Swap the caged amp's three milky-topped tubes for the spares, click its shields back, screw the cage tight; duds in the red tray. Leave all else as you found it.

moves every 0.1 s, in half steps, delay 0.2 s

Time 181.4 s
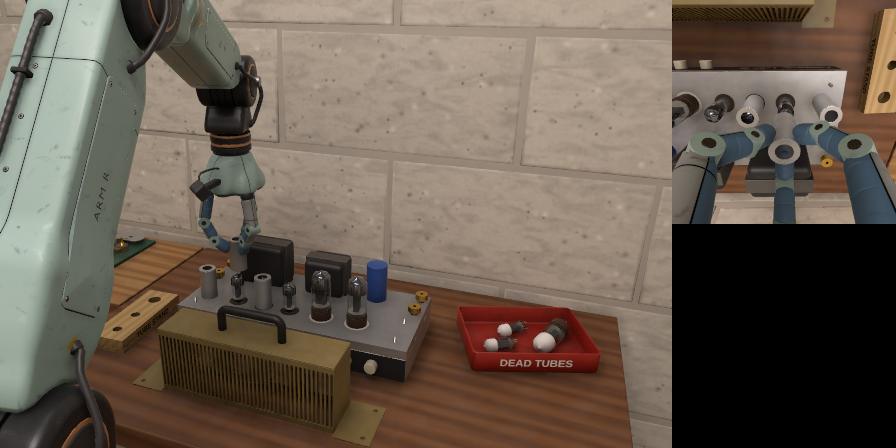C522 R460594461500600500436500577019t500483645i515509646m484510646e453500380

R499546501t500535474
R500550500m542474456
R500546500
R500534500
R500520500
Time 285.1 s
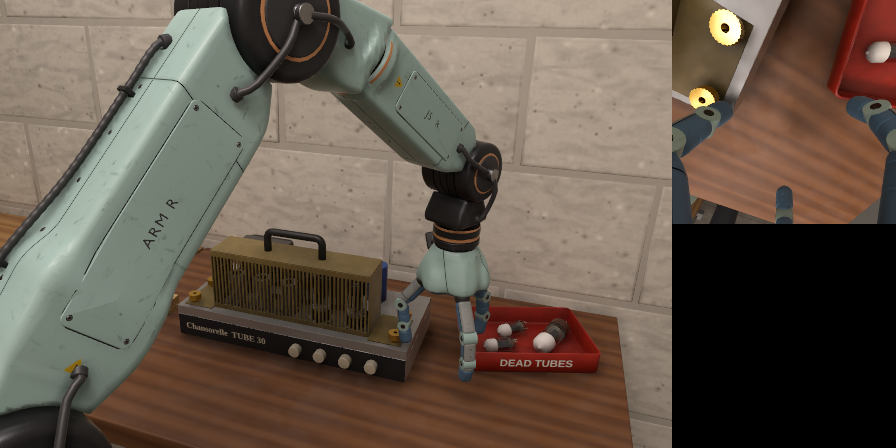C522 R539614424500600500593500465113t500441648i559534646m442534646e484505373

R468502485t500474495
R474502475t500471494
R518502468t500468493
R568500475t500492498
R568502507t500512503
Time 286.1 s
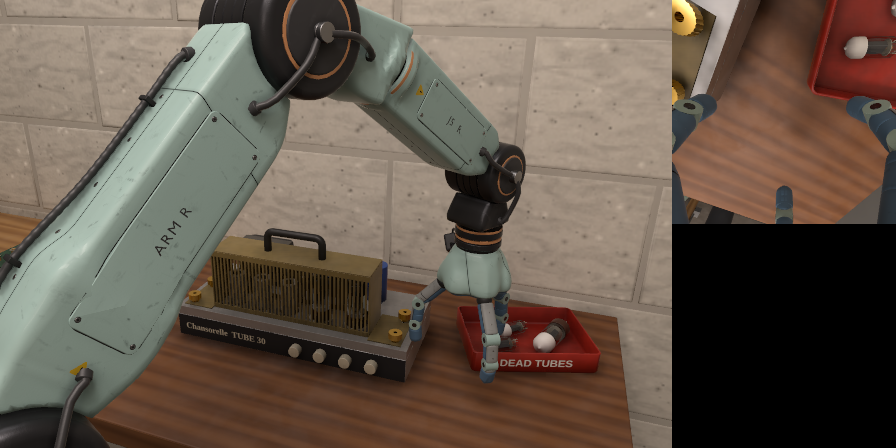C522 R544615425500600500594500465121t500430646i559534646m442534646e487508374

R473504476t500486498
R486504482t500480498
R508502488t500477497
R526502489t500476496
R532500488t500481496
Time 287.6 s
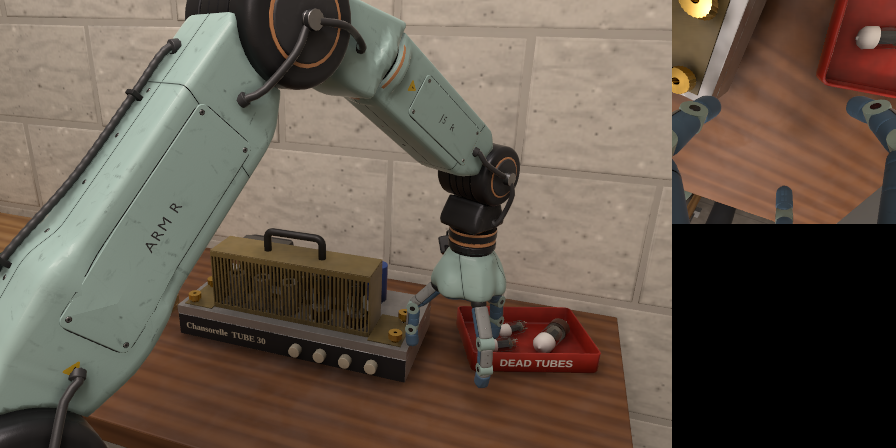C522 R544614423500600500594500465120t500432646i559534646m442534646e487507373

R495500554
R469500523
R470498497
R481500483
R479502476t500490499
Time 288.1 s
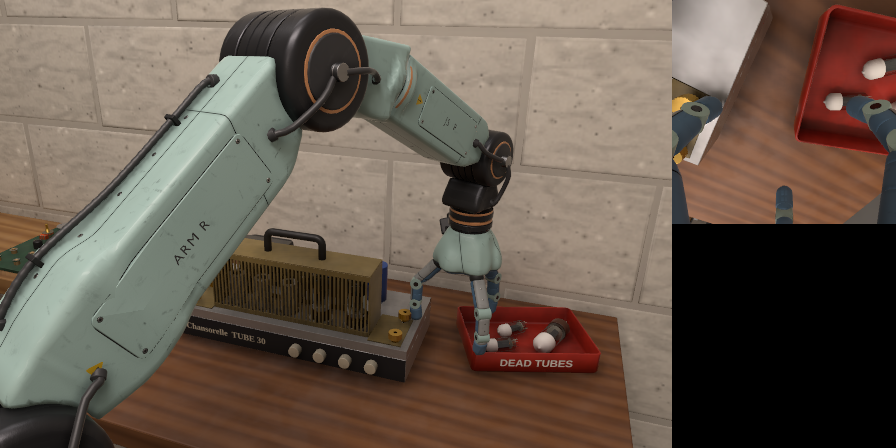C522 R545614439500600500594500465115t500439647i559534646m442534646e489515381

R477502474t500488499
R501502474t500486498
R533500478t500486498
R542502510t500497500
R528502541t500503501
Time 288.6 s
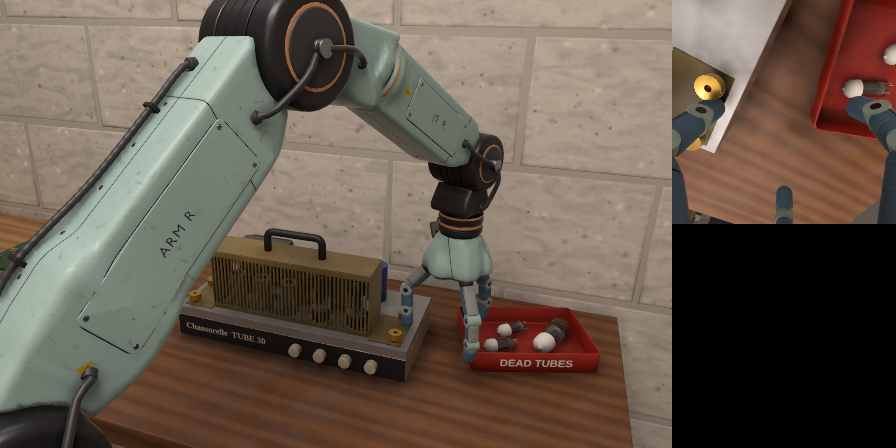C522 R543614433500600500594500465121t500429646i559534646m442534646e489512378

R493502544t500505501
R466500523
R467498498t500502500
R479500479
R477502472t500490499
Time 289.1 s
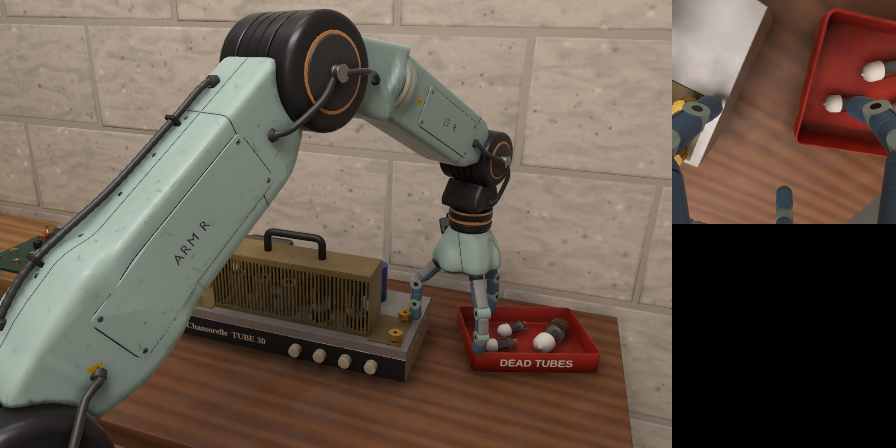C522 R545614440500600500594500465117t500436647i559534646m442534646e490516382

R474502472t500486498
R503502473t500484498
R536500478t500485497
R545502510t500497499
R528500541t500504501
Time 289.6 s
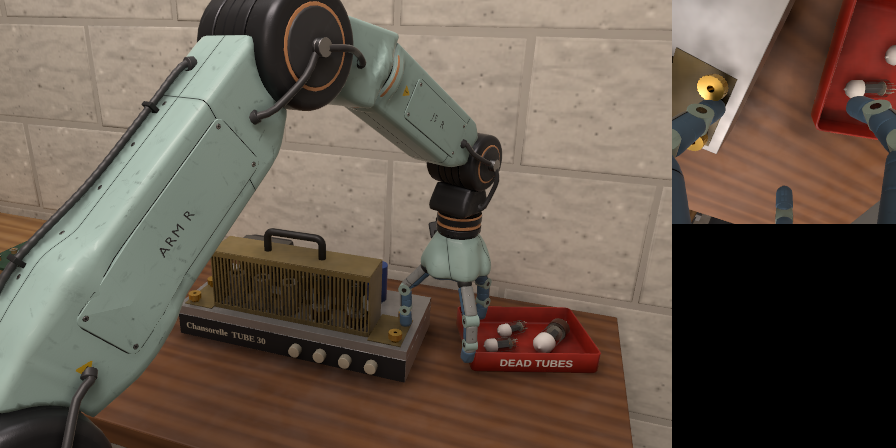C522 R542614434500600500594500465120t500431646i559534646m442534646e488512378

R491500543
R463500523t500504501
R467498498
R479502479t500495499
R477504472t500489499
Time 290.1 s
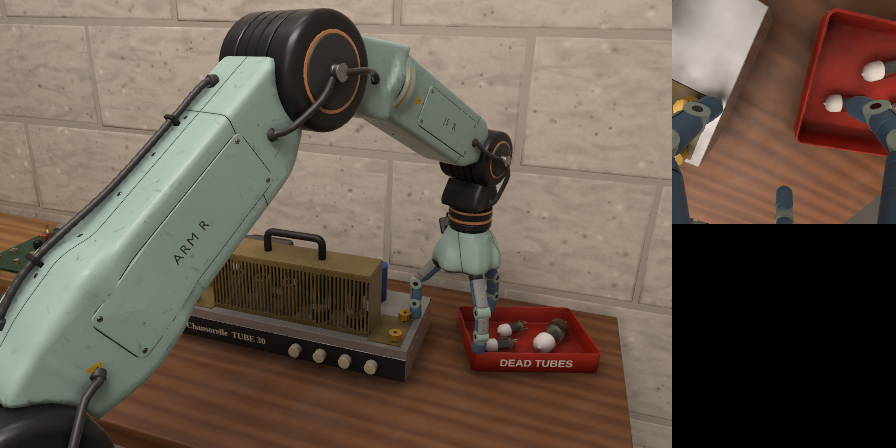C522 R545614440500600500594500465116t500437647i559534646m442534646e490516382

R476502473t500485498
R503502473t500483498
R536500478t500484497
R545502510t500496499
R528502541t500504501
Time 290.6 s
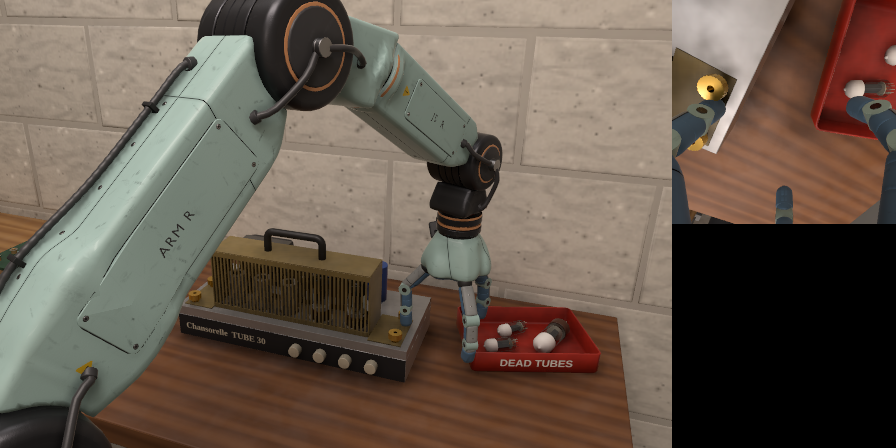C522 R542614434500600500594500465120t500431646i559534646m442534646e488512378

R491500543t500506501
R463500523
R467498498
R479502479
R477504472t500489499
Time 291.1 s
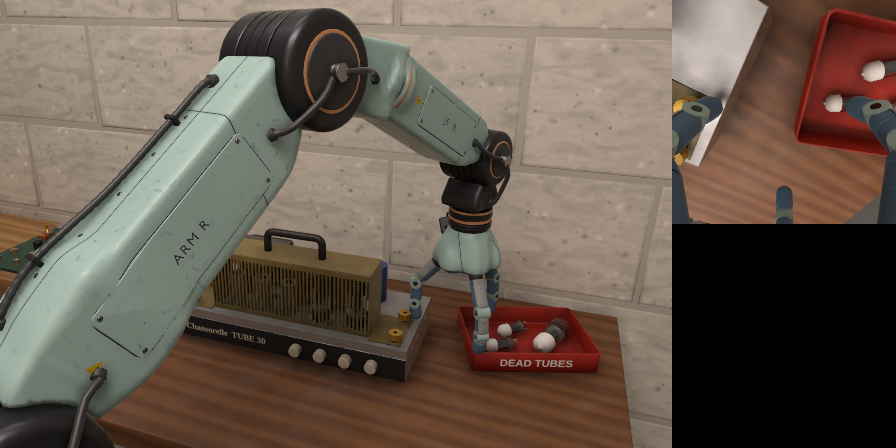C522 R545614440500600500594500465116t500437647i559534646m442534646e490516382

R474504472t500486499
R503502473t500484498
R536500478t500485498
R545502510t500498499
R529502542t500504501
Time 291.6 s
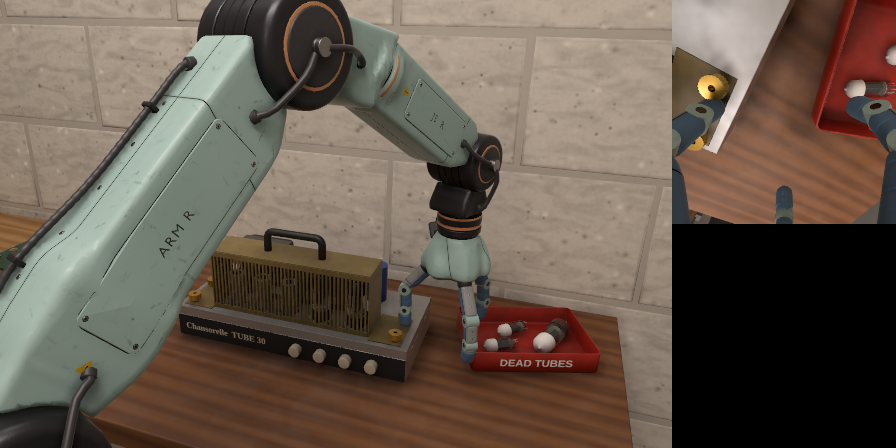C522 R542614434500600500594500465120t500431647i559534646m442534646e488512378

R493500544
R463500523t500503501
R466498496
R479502479
R477504472t500489498
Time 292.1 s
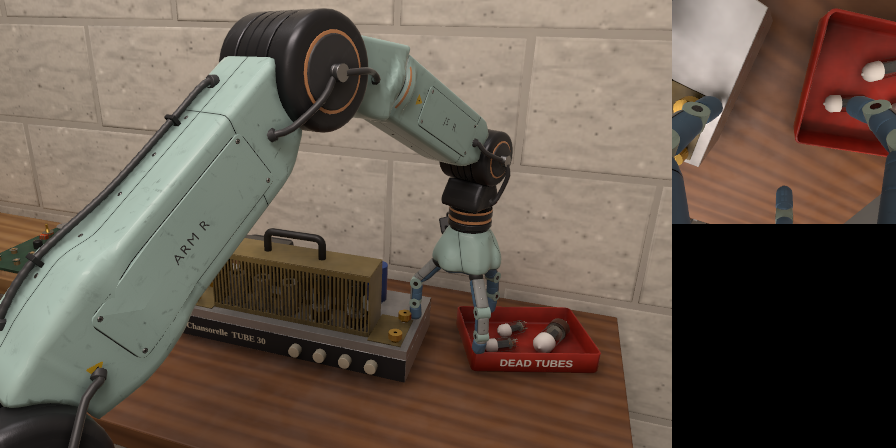C522 R545614440500600500594500465116t500437647i559534646m442534646e490516382

R476504473t500486498
R503502473t500483497
R536500478t500484497
R545500510t500496499
R528502541t500504501
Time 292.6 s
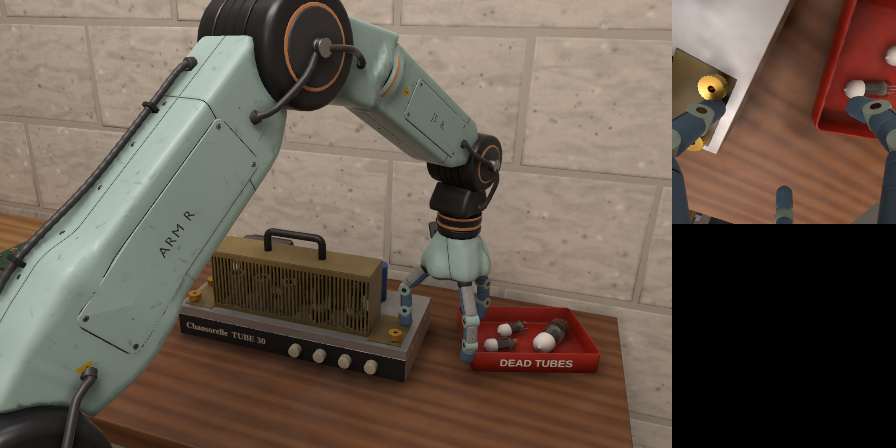C522 R543614433500600500594500465122t500429646i559534646m442534646e489512378

R491502543t500506502
R465500525
R467498498
R479502479
R477504472t500489498
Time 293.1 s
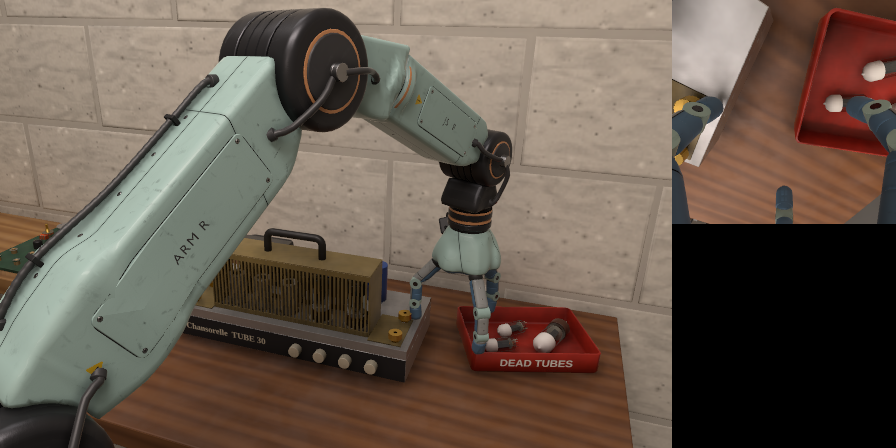C522 R545614440500600500594500465116t500437647i559534646m442534646e490516382

R476502473t500486498
R503502473t500483497
R536500478t500484497
R545502510t500496499
R528502541t500504501
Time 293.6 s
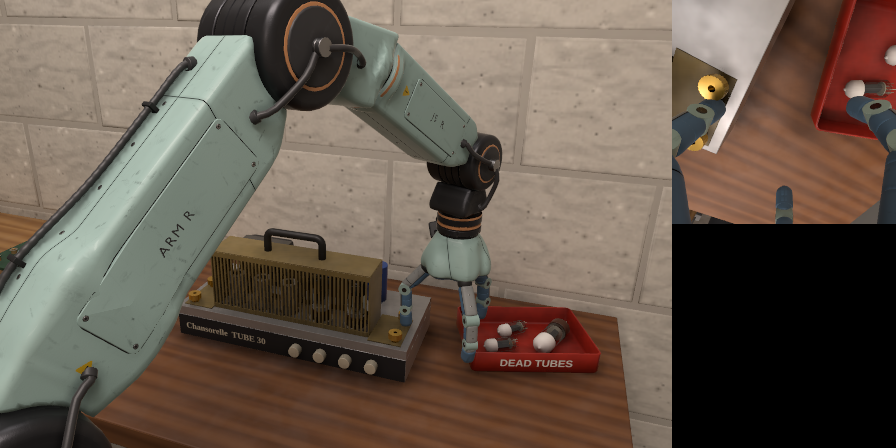C522 R542614434500600500594500465120t500431646i559534646m442534646e488512378

R491500543
R463500523t500504501
R467498498
R479502479
R477504472t500489499
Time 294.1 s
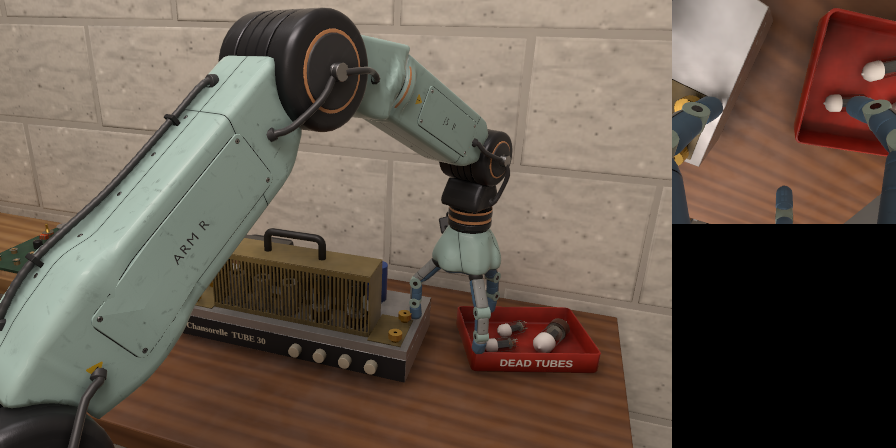C522 R545614440500600500594500465116t500437647i559534646m442534646e490516382

R474504475t500486498
R505502480t500484498
R540500485t500484498
R539502489
Rt500503500
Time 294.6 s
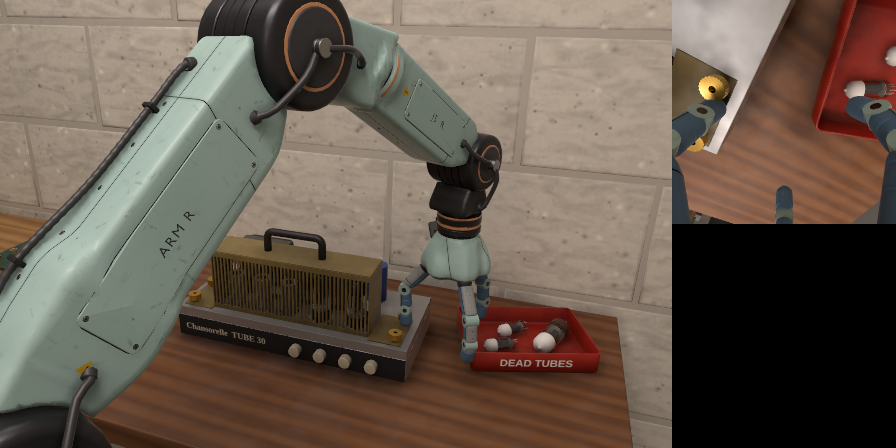C522 R544614434500600500594500465121t500429646i559534646m442534646e489513378

Rt500506501
Rt500506501
R502500504
R510500519
R509500535
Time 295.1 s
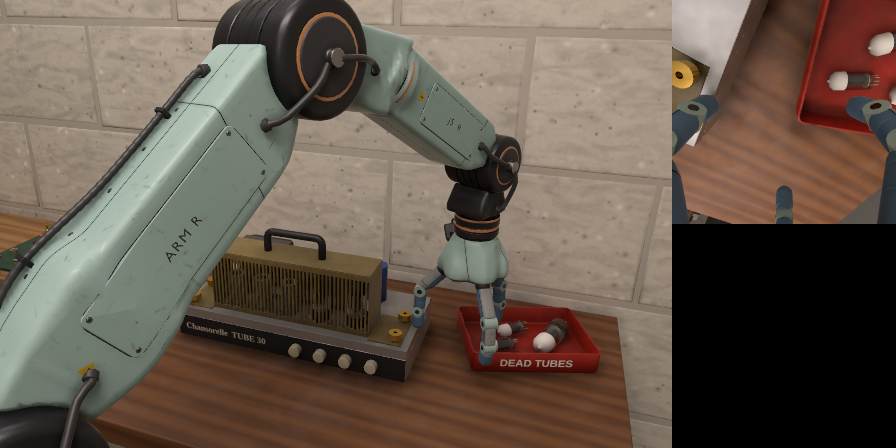C522 R547614433500600500594500465120t500431646i559534646m442534646e490514378

R484500534
R459500519
R457498497
R462502480
R467504471t500485498
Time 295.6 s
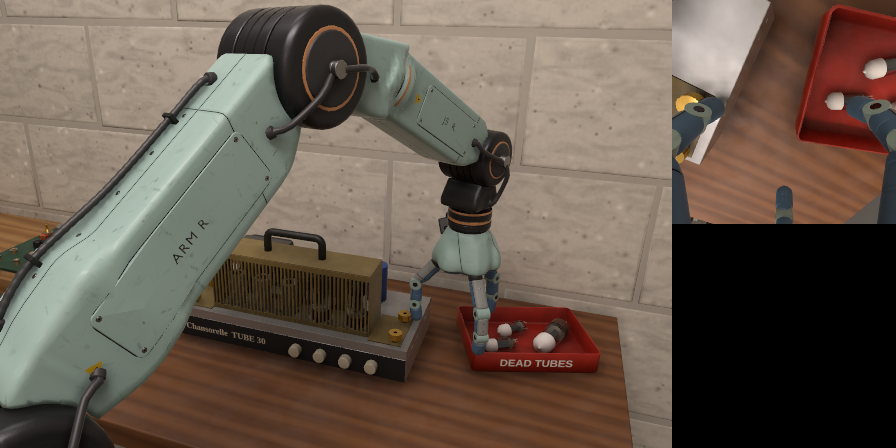C522 R544614439500600500594500465113t500442648i559534646m442534646e489514381

R479504473t500479498
R517502478t500480497
R556500483t500496499
R554502511t500504501
R529502539t500506501
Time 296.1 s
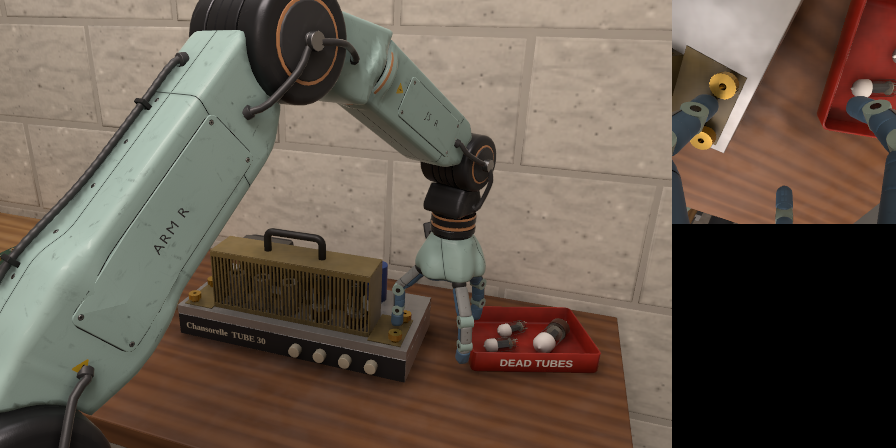C522 R541614433500600500594500465123t500427646i559534646m442534646e487511378

R487500542
R459500525
R456498498
R462502480
R469504472t500485499
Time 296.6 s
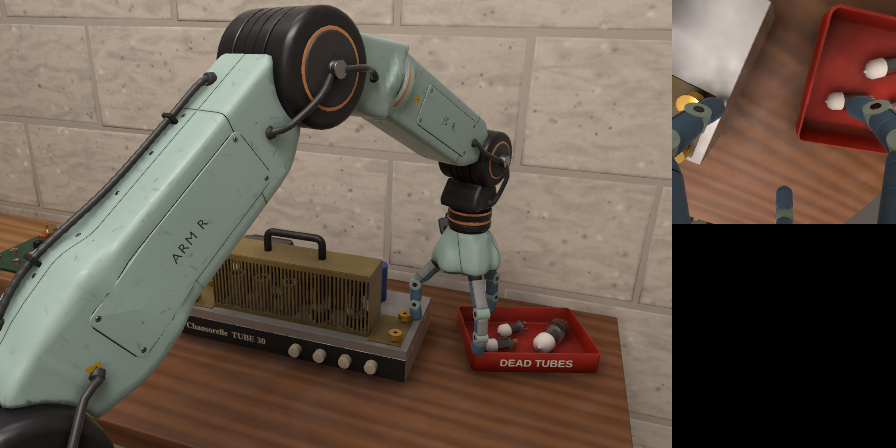C522 R545614439500600500594500465115t500439647i559534646m442534646e490515381

R479504473t500479498
R516502476t500480497
R554500481t500495499
R554500511t500503501
R531502541t500506501
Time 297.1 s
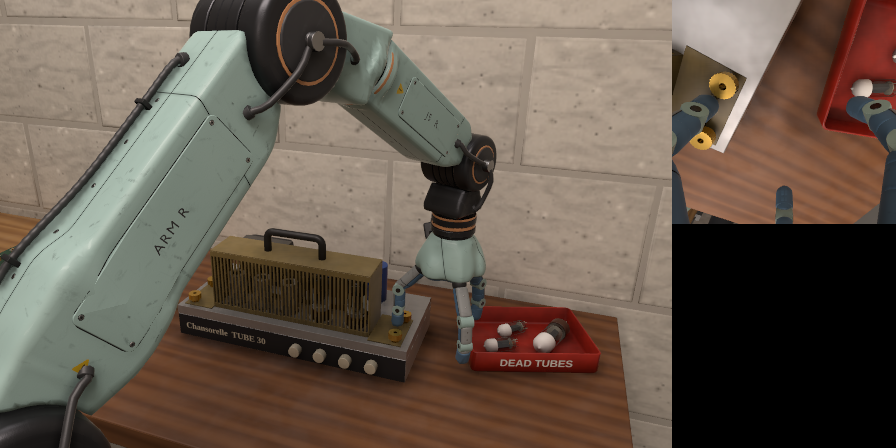C522 R541614433500600500594500465123t500427646i559534646m442534646e487511378

R488502543t500504501
R457500524
R456498498
R462502480
R467504471t500485498
